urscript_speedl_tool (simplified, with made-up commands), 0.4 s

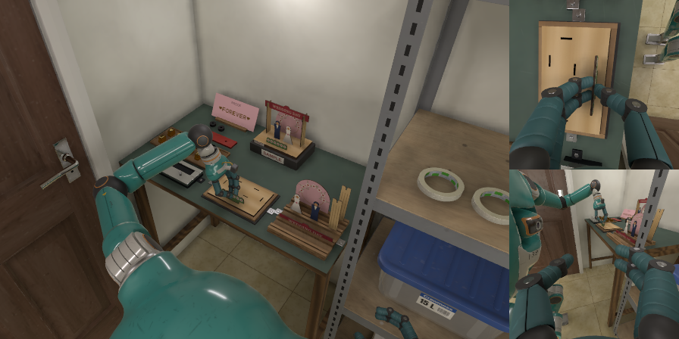R 260 839 418, -66 9 75, 75 -3 66, 60, tips 0 -39 145, 12 38 146, -12 38 146. L -78 899 898, 35 94 -7, -53 13 -84, 0, tips 0 6 144, 12 -7 146, -12 -7 146. Base. Camera 951, 0 66 75, 100 0 0

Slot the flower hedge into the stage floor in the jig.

right: speedl(in_tool([0.000, 0.000, 0.000, 0.00, 0.00, 0.00]), a=5)
right: rq_move(133)
right: set_thumb([0.000, 0.000, 0.000])
right: set_index([0.000, 0.000, 0.000])
right: set_middle([0.000, 0.000, 0.000])
left: speedl(in_tool([-0.006, 0.002, 0.017, 0.00, 0.00, -0.01]), a=5)
left: rq_move(255)
left: set_thumb([0.000, 0.003, 0.002])
left: set_index([0.000, 0.000, 0.000])
left: set_middle([0.000, 0.000, 0.000])
set_base([0.000, 0.000, 0.000])
